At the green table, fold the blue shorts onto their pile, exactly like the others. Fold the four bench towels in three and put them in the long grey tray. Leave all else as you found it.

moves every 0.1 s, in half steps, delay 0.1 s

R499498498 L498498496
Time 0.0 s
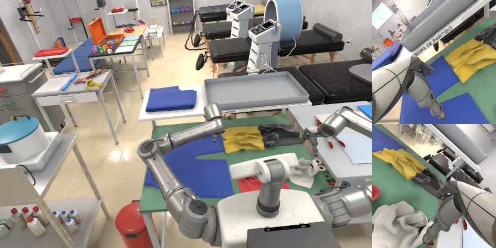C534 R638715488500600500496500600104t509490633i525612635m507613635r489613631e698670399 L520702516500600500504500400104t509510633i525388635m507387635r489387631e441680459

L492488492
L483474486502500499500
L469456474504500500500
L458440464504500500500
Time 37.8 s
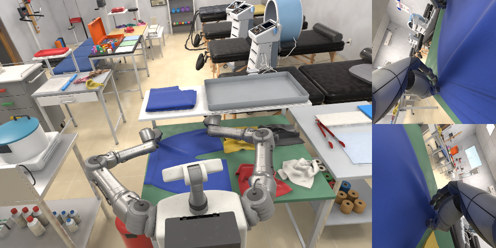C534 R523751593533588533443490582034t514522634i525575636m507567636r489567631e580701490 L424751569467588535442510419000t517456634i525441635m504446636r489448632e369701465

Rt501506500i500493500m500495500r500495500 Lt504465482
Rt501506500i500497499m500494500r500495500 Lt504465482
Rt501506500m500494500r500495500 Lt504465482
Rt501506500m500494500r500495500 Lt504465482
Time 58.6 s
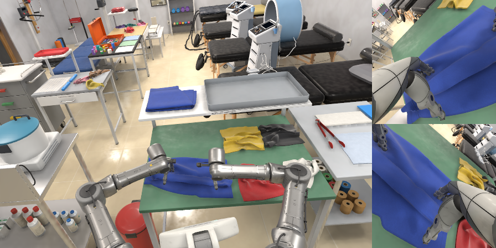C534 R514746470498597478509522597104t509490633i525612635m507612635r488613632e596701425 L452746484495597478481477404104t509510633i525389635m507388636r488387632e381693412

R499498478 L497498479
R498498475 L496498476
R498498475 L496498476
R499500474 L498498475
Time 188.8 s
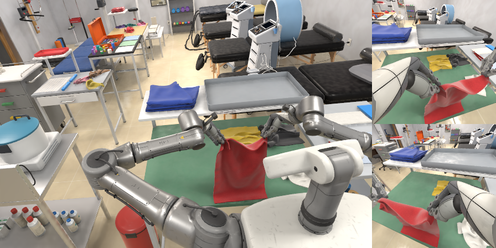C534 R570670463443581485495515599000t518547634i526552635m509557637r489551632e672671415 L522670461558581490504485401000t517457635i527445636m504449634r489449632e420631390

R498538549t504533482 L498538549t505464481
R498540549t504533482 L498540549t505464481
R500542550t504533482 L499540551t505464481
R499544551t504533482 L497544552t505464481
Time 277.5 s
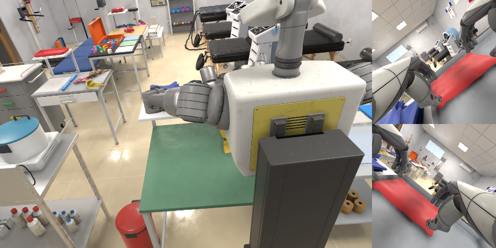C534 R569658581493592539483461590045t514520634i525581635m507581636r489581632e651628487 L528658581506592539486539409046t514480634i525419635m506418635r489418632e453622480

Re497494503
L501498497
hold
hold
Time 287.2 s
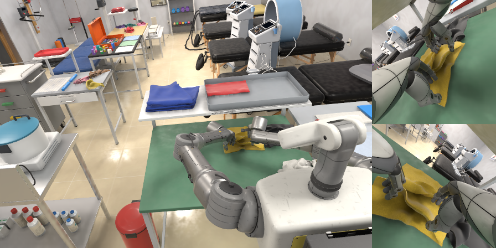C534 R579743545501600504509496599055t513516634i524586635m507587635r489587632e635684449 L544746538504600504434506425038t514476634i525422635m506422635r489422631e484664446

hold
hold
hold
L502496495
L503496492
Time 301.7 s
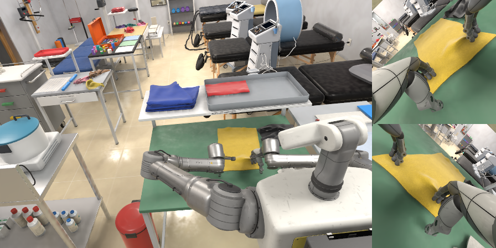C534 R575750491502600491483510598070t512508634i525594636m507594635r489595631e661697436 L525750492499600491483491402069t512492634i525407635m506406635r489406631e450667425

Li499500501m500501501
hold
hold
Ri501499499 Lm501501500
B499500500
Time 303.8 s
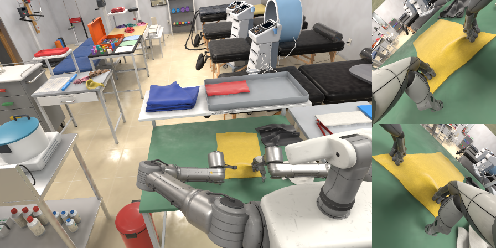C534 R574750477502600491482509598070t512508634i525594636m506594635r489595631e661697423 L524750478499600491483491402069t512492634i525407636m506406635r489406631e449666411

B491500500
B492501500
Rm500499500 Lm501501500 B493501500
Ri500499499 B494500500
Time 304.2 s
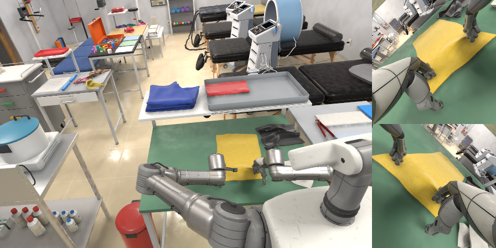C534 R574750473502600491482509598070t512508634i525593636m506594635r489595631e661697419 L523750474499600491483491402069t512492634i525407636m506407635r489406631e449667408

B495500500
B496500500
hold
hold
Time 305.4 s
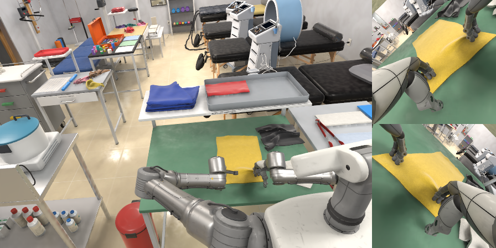C534 R574750468502600491482509598070t512508634i524594635m506594635r489595631e661697414 L524750469499600491483491402069t512492634i525407635m507406635r489406631e449666402

B491500500
Ri501499500 B490500500
B490501500
B489501500
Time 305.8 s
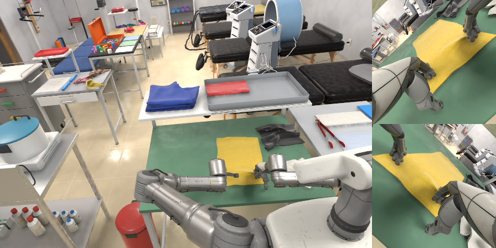C534 R574750464502600491482509598070t512508634i525594635m507594635r489595631e661697410 L524750465499600491483491402069t512492634i525406635m507406636r489406631e449667398

B489501500
Rm499499500 Lm499501500 B489501500
B490501500
B490500501
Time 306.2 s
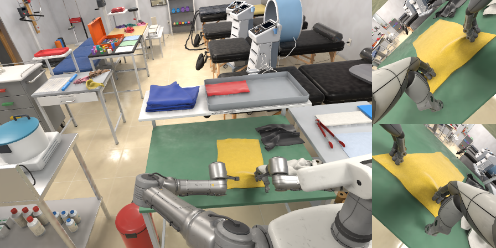C534 R574750460502600491482509598070t512508634i525594635m506594635r489595631e660697406 L523750460499600491483491402069t512492634i525406635m506406635r489406631e449667394

Rm500499501 Lm500501500 B490500501
B491501500
B492501500
Lm501501500 B493500500
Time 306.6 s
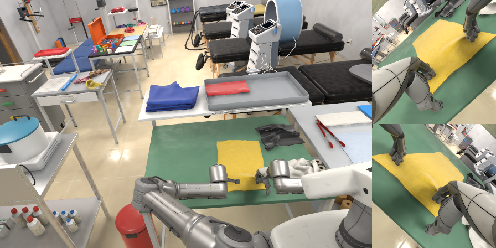C534 R574750456502600491482509598070t512508634i525594635m506594636r489595631e660697402 L523750456499600491483491402069t512492634i525406635m506406635r489406631e448667390

B494500500
B495500500
B496500500
Li501501500
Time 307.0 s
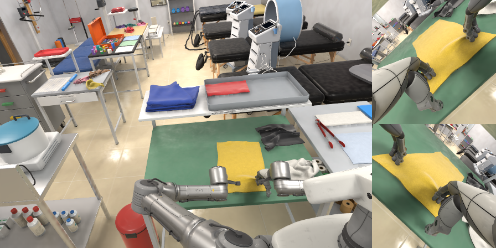C534 R574750454502600491482509598070t512508634i525594635m506594636r489595631e660697400 L523750454499600491483491402069t512492634i525406635m507406635r489406631e449667388

B499501500
B499501500
Rm500498500 B497500500
Li500501500 B496500500
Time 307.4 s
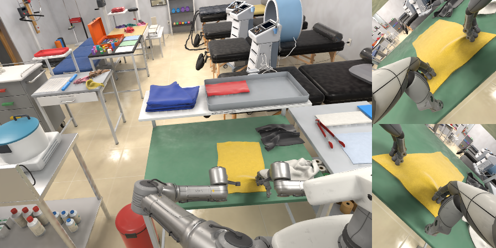C534 R573750453502600491482509598070t512508634i525594635m506594635r489595631e660697399 L523750454499600491483491402069t512492634i526406635m507406635r489406631e448666387

Rm501499500 Lm499501501 B494500500
Li499502500 B493500500
B491501500
B490501500
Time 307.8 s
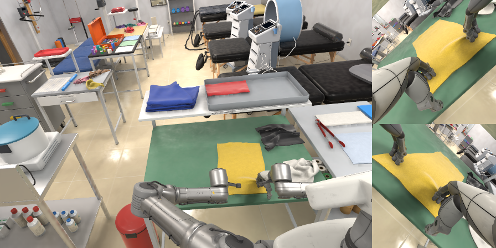C534 R574750450502600491482510598070t512508634i525594635m507593635r489595631e660697396 L523750450499600491483491402069t512492634i525407635m506406635r489406631e448666384

B490501500
B490500500
Lm501500500 B490500500
B491501500
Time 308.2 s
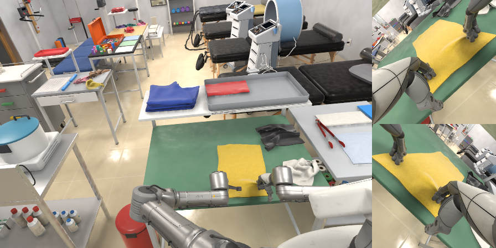C534 R573750446502600491482510598070t512508634i525594635m507593635r489595631e660697392 L523750446499600491483491402069t512492634i525407635m506406635r489406631e448666380

Ri500498500m499499500 B492501500
Rm499500501 B494500500
B495500500
hold
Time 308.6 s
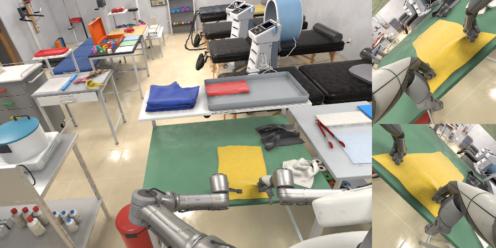C534 R573750443502600491482510598070t512508634i525593635m506594635r489595631e660697389 L523750443499600491483491402069t512492634i525407635m507406635r489406631e448667377

Ri500499501 Li501500500m500501501
hold
hold
Rm500499500
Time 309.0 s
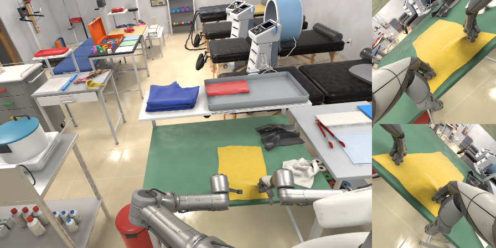C534 R573750443502600491482510598069t512508634i525593635m506594635r489595631e660697389 L523750443499600491483491402069t512492634i525407635m506407635r489406631e448666377

Lm499501500
Ri500501499
Li499499500
Rm501499500
Rm501499501 Li500499501m500500501
hold
R502498499500500500500 L502498499500500500500
R501500497503500501500 L501502497504500498500i500499500
R501504493507500501500i500501500 L499504494506500499500m500499500
R501508488512500503500m500501500 L499506487513500499500
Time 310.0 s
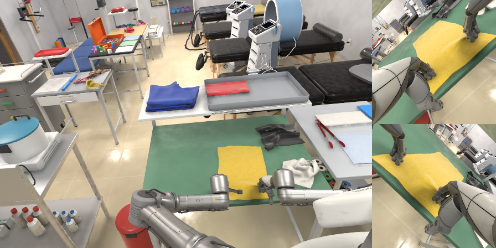C534 R573750443502600493482508598069t512508634i525593635m507593636r489595631e661698388 L523750443500600493483493402069t512492634i525406636m506407636r489406631e447668375

R502510484517500503500 L499510483518502496500i500500499
R502512484520500504500 L498510481520502496500
R502514484522500505500r500499500 L497512484521500497500
R503512483522500505500i500499500 L498512486521500497500m500501499
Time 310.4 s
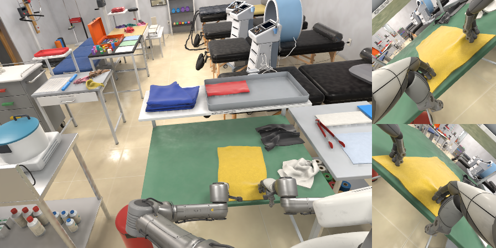C534 R573751441499600506482494598070t512508634i525594635m507594636r489595631e664703383 L523751441502600506482507402070t512492634i525406635m506405636r489406631e444675369

R503514483521498504500 L499512483523502497500
R502514484521498504500 L499512483522502495500
R502514484520500504500m500498499 L500512485522500495500m501501500e493540466
R502514484520500506500m500497499e508522474 L500512485523500497500i500501500
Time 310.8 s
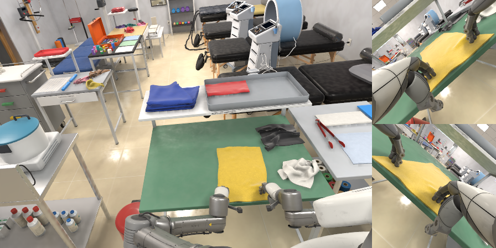C534 R574753438496597523481477596071t512508634i525594635m507596636r489594631e666709376 L522753439505597522482523404070t512492634i525405635m506405635r489406631e442684361

R502514484522500505500 L502512484523502497500
R502512486521498504500 L501512487522502495500i500502501m500502501
R502512486520498504500i500499501m499497501 L501512487522500495500
R501512487520500506500 L501512487522500495500
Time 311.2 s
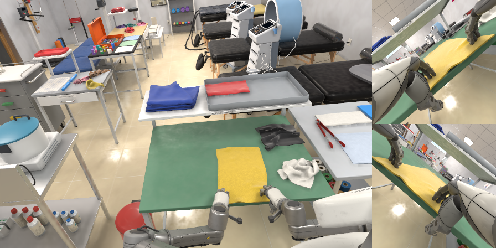C534 R574755436493592538482462591070t512508634i525594635m507595635r489594631e667714371 L522755437508592538482538409070t512492634i525405636m507405635r489405631e441693353

R501512487522500505500 L501512487522502495500
R501514487522498505500i500498500m500496500 L501512487523502497500i500503500m499503500
R501514488522498505500e502514479 L501512487523502497500
R501512488522498505500i500498500 L501512487522500495500
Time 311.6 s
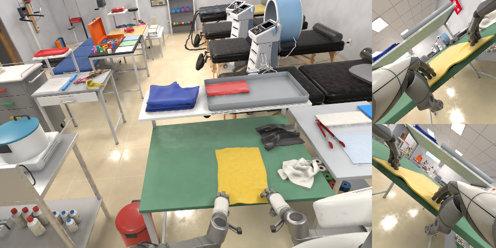C534 R573757435489585552483447583071t512508634i525595636m506595636r489594631e668718365 L523757435511585552483553417070t512492634i525406636m506406636r489406631e442701344

R501512488521500504500i500497500m501496500 L501512487522500495500e508528474
R501512488517500503500 L501512488518502496500m500502499e508520483
R500508491512498503500 L501508493514502498500i500503499
R500506496508498503500m500496499 L502506495
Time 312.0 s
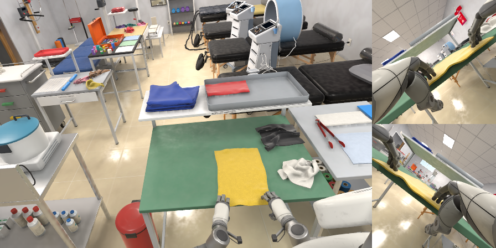C534 R573758433487576564484435574070t512508634i525594636m507594636r489594631e668720362 L523758434513576564484565426070t512492634i525405636m506406635r489406631e443705340

L501504497502500499500
L501502497i499503500
hold
Li499504501m501503500
R502500499i500497499m500497500 L501498497
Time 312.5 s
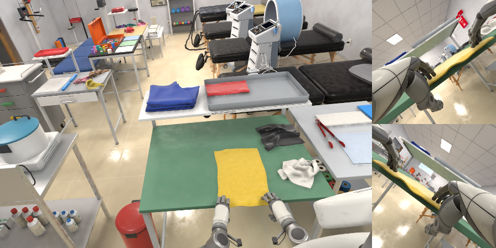C534 R573759433486574566485433572070t512508634i525594636m507593635r489594631e668721361 L523759433514574566485567427070t512492634i524406635m506406635r489406631e443706339

R502494499 L501494497
R502492499503500501500 L500492500504500498500i500503500
R502490499510500502500i500499500 L500490500510502498500
R499490503514498502500i500501500m500501500 L502490504514502498500m499499500
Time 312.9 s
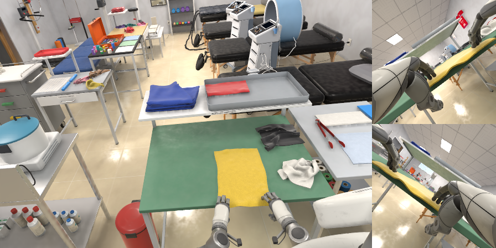C534 R573758433486573567485431571067t512508634i525591635m507591635r489594631e668721361 L523758434514573567485569429067t512492634i524409636m507409635r489406631e443706339

R495490509520496504500i500502501m500502500 L502490510518502496500i501498500m499498500
R495494518522496505500m500503500 L503494516522504495500
R494498525522496505500 L505496522524504494500i500498500
R492498526518498505500 L503498523520504496500
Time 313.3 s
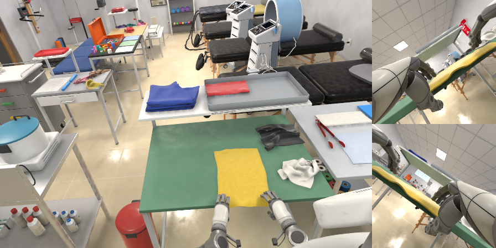C534 R572756436482562576486422560069t512508634i525593636m507593635r489594631e666721362 L523756437518562576486578439068t512492634i525407635m506407635r489406631e446708340

R492498521515498504500 L504500520514502498500i500499500
R496498511 L501498513508500499500
R499498503
Re497494508
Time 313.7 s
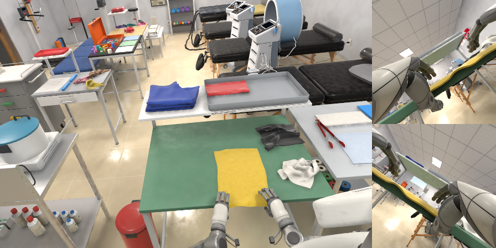C534 R571755440480555581487416553070t512508634i525593636m507594635r489594631e663721364 L524756441520554581487584447069t512492634i525407635m506407635r489406631e448709342

hold
hold
hold
hold
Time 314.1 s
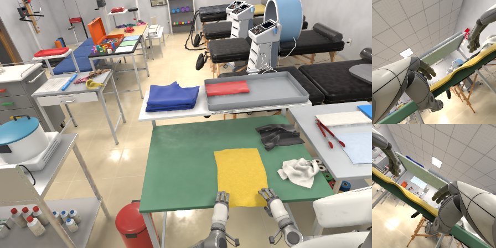C534 R571755440480555581487416553070t512508634i525593636m507594635r489594631e663720365 L524755441520555581487584447069t512492634i525406635m506407635r489406631e448709342

R502498499
hold
R501498502
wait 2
R501498497
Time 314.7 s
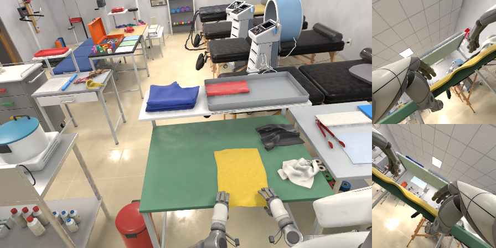C534 R571755441480555581487416553069t512508634i525593636m507594635r489594631e663720365 L524756441520555581487584447069t512492634i525407635m506407635r489406631e448709342

Rt500503500i500498500m500498500r500497500 Lt500497500i500502500m500502500r500503500
R503498497t501505500i500496500m500495500r500495500 L501496497t501495500i500505500m500505500r500505500
R502496495t501505500i500496500r500495500 L500496496t501495500r500505500
R502496495t501505500i500496500m500495500r500495500 L500496496t501495500i500505500m500505500r500505500
R503496497t501504500i500495500m500495500r500495500 L500496496t501496500i500505500m500505500r500505500
R503496497t501504500i500495500m500495500r500495500 L500496496t501496500i500505500m500504500r500505500
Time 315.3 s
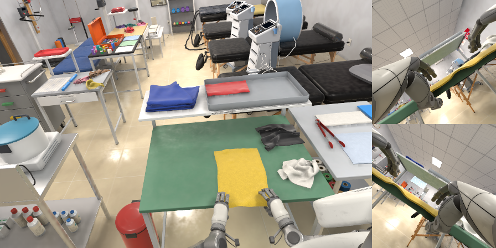C534 R571755440480555581487416553058t513514634i525588636m507588635r489587631e664720364 L523755440520555581487584447056t513485634i525413635m506413635r489412631e448709342

R502496495t501504500i500495500m500495500r500495500 L500496496t501496500i500505500m500504500r500505500
R502496495t501504500i500495499m500495500r500495500 L500494496i500505500m500504500r500505500
Rt501504500i500494499m500496500r500495500 Lt501496500i500505500m500504500r500505500
R503496497i500495500m500496500r500495500 L500496496i500505500m500504500r500505500
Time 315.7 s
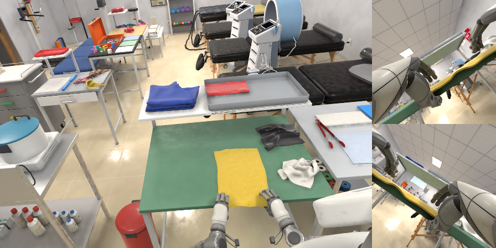C534 R571755440480555581487416553046t513519634i525581635m507581635r489581631e664720364 L523755439520555581487584447046t513481634i525419636m506419635r489419631e447708341

R502496495t501503500m500496500r500495500 L500496496t501496500i500505500m500504500r500505500
R502496495t501503500i500496500m500496500r500495500 L500494496i500505500m500504500r500505500
R503496497t501504500i500495500m500496500r500495500 Lt501497500i500505500m500504500r500505500
R503496497m500496500r500495500 L500496496t501497500i500505500m500504500r500505500
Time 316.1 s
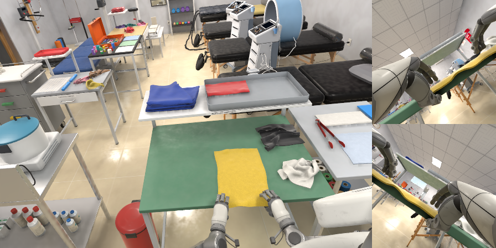C534 R571754439480555581487416553037t514523634i525576635m507576635r489574631e665720364 L523754439520555581487584447036t514477634i525426636m506424635r489425631e447708341

R502498495t501503500i500496500m500496500r500495500 Lt501497501i500505500m500504501r500505500
Rt500503500i500496500m500496500r500495500 L500498496t501497501i500506500m500504501r500505500
R502498495t501503500i500496500m500496500r500495500 L500498496t501496500i500506500m500505500r500505500
R502496495t501503500i500496500m500496500r500495500 L499496494t501494500i500506500m500506500r500505500
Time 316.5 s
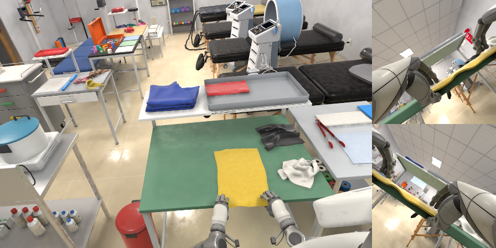C534 R571754439480555581487416553028t515527634i525570635m507571635r489567631e665720363 L523754438520555581487584447026t515473635i525433636m506429636r489432631e446708340

Rt501504500i500495500m500496500r500495500 Lt501494500i500506500m501506500r500505500
R500498496i500495500m500496500r500495500 L500498496t501495500i500506500m501506500r500505500
R502498495t501504500i500495500m500496500r500495500 L500498496t501495500i500506500m500506500r500505500
R502498495t501504500i500495500m500495500r500495500 L499498494t501495500i500507500m500506500r500505500
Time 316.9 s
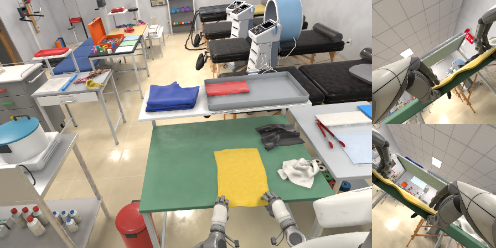C534 R571754438480555581487416553018t515531634i525564635m507566635r489561631e665720363 L523754438520555581487584447012t516466634i525439636m507437636r489438631e446708340

R502498495i500495500m500495500r500495500 Lt501495500i499508499m500506500r500505500
R500498496t501504501i500495500m500495500r500495500 L500498496t501494500i499509498m500507499r500505500
R500498496i500494500m500495500r500494500 L500500496t501493500i499505499m500507499r500505500
R501498497t501505500i500494499m500495500 Lt501492500m500507499r500505500
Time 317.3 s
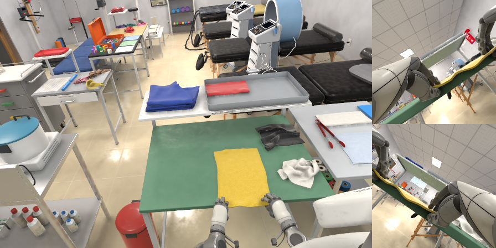C534 R572753437480555581487416553008t516535634i525559636m507560635r489557632e666720363 L522753437520554582487584447004t516463635i526442637m507442637r489445632e445708340

Rt501506500i500493499m500494500r500495499 Lt502491499
Rt501506500m500494500 Lt501492498i498508498
Rt501506500i499495499m500493499 Lt502487496i498511496m499508496
Rt501508499i499498499m500497498 Lt502487496
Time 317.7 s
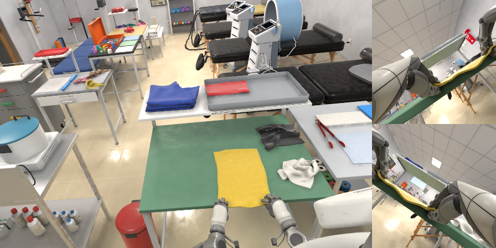C534 R572753437480555581487416553001t516539635i526555636m507557637r489554633e666720363 L522753437520554582487584447001t517460636i526442637m508443638r489447632e445708339

Rt501508498i498495498m499494497 Lt502488496
Rt503522492i496488495m499489495 Lt502488496
Rt504535484i495481491m498485493 Lt501488497
R502504499t506541479i494478489m498484491 Lt501488497
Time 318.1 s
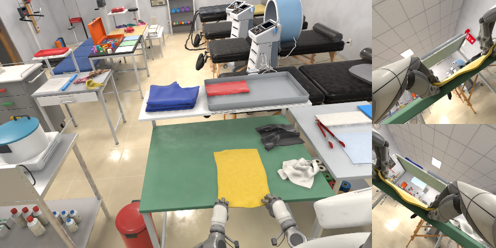C534 R572753437480555581487416553000t517540636i525554635m507556637r489553632e666720363 L522753437520554582487584448000t517459635i527443637m508444637r489447632e445708340

Rt505539481i495479490m500485492
Rt504533485i496481491m501486493 Lt501488496
Rt503527489i496484493m500488494 Lt501488496
Rt502521492i497487495m501490495 Lt501488496
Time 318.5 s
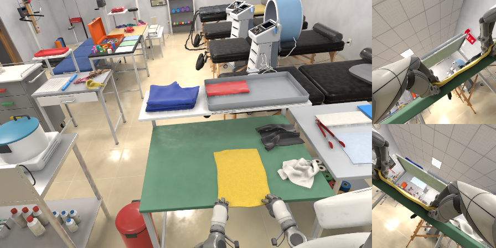C534 R572753437480555581486416553000t517542635i525555636m507556637r489553632e666720363 L522753437520554582487584447000t517459636i527443637m508444637r489447632e445708340

Rt502516495i498490496m499492496 Lt501488497
Rt501510497i498493497m499493497
Rt501511497
Rt502513496i498493498 Lt501488496
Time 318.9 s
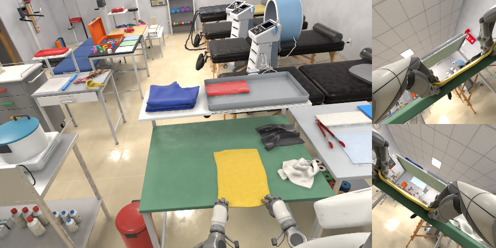C534 R572753437480555581487416553000t517540635i526554636m506556637r489552632e666720363 L522753437520554582487584447000t517459636i527443637m508444638r489447632e445708340

R500502500t502514495i498492497 L501502497t501488496
R500498500497500499500t502515495m500492496 L501498497496502502500t501488496
R502490499496500500500t502516495i497490496 L501490497494502501500t501488497
R501476497493500499500t502517494m500491496 L501476497492500501500
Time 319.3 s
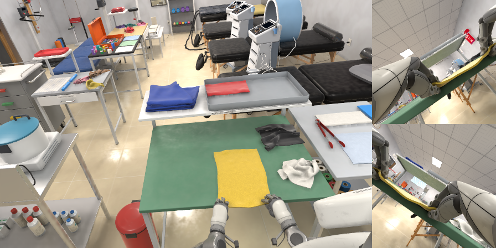C534 R572752437480556580486417554000t517541635i526555636m507555637r489551632e667720363 L522752437521556580487583446000t517459636i527444636m507444637r489448632e444707339

R502462499488500499500t502515495m499492496 L501464497488500503500t501488496e482478504
R503452501483500497500t502516494e515482515 L503452501485500505500t502487496i497510497
R502444505480500494500t502518494i497489496e514476522 L502444505479500507500t502486495i496510496
R502436510475500494500t502519494m499491496e512470527 L505434511476500506500t502484494i496510496m499508496
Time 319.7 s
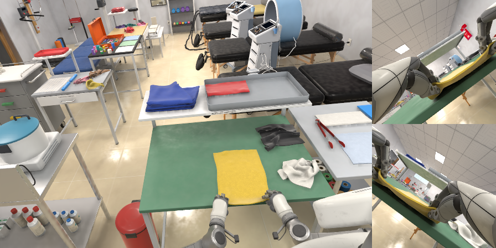C534 R572743437482566573484425564000t517541635i526554636m507555637r489551632e670717365 L522743437518566573484575436000t517459636i527445636m507445637r489449632e440701340

R506430513475500494500t502520493i496488495e511466535 L508430512475500507500t502483494i496511496
R506424513475500494500t502522492e508460542 L508424514475500507500t502482494
R507420510475500494500t503523492i496488495m499491495e503454547 L509420511475500507500t502480493i497512495m499508496
R507416506473500494500t503524491i496487494e502448549 L509416505475500507500t503479493i497512495
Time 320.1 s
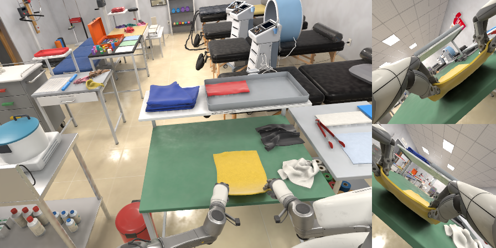C534 R573728440485579559481439577000t517541635i526554636m506554637r489551632e672708373 L524728440515579559481561423000t517460635i526446636m507446637r489449632e436688349

R509414500473500493500t503524490i496486494m500490495e499442553 L511412500473500508500t503478492
R511408495474500492500t503525490e498436554 L511408495473500508500t503477492i495513495m498508496
R509402491474500492500t503526490i495485494e496430554 L511404491473500508500t503476491m498509496
R510402489473498493500t503527489e493426553 L512404488473500508500t503475490i495514494m499509495
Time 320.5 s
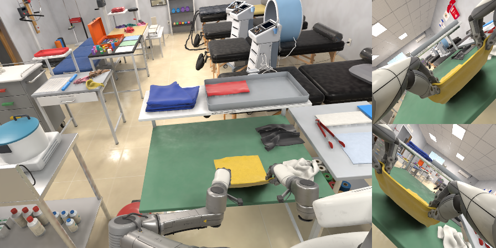C534 R575710439489590543478456587000t517542635i528553635m508554637r489551632e672695384 L526710439511590543478544413000t517459635i526446636m506446637r489449632e433667359

R510402487473498493500t503528488i493485493m498489494e492424552 L511404486473502508500t503474490i495514494m500509495
R509406485477500493500t504530487e489424549 L511404484476502506500t503472489i494514494
R508406483482500493500t504531486i495483492 L509404485481500506500t503472489i494514494m499510495
R507400482484500494500t504532486i501480492m498489494 L507400482483500506500t503471488i495516493
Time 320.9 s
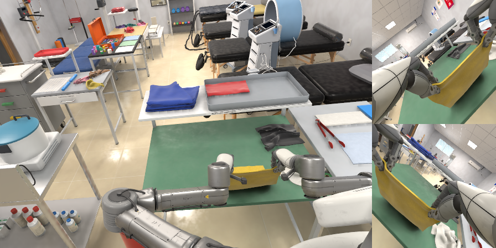C534 R577690435493596527475472593000t517542635i520555636m507553637r489551632e670680394 L527691435507596527475528407000t517459635i527446636m508446637r489449632e434645365

R506396480485500496500t504533485 L508396479485500505500t504470487
R504398479486500498500t504533485i496480491m500489494e486414533 L508398479486500504500t504469486i492515493m498511494e512408501
R504404480487500495500t504535484i495480491m502489494e501384528 L506404480486500504500t504468486i492516493
R505414482487500495500t505536483i495480490e510370517 L505414482486500504500t504467485m497512494
